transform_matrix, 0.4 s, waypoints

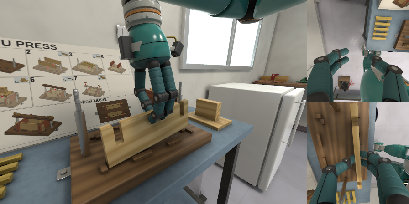R 353 -185 100, -7 -9 -99, -100 0 7, 5, tips 0 -12 144, 12 10 146, -12 10 146. L 375 242 274, 0 0 -100, 0 -100 0, 44, tips 0 31 146, 12 -30 147, -12 -30 147. Base. Head -36 15. Camera 176 -55 180, 78 -57 -26, -59 -81 0
right matrix: 0.009 -0.998 -0.068 0.353 -0.996 -0.003 -0.087 -0.185 0.086 0.069 -0.994 0.100; gripper: 0.005; thumb: 0.000 -0.012 0.144; index: 0.012 0.010 0.146; middle: -0.012 0.010 0.146
left matrix: 1.000 0.001 0.000 0.375 0.001 -1.000 -0.001 0.242 0.000 0.001 -1.000 0.274; gripper: 0.044; thumb: 0.000 0.031 0.146; index: 0.012 -0.030 0.147; middle: -0.012 -0.030 0.147
base: 0.000 0.000 0.000
head: -0.629 0.261

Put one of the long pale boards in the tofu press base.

right matrix: -0.004 -0.998 -0.066 0.350 -0.999 0.007 -0.036 -0.185 0.037 0.066 -0.997 0.093; gripper: 0.000; thumb: 0.000 0.025 0.117; index: 0.012 -0.022 0.126; middle: -0.012 -0.023 0.125
left thumb: 0.000 0.032 0.146
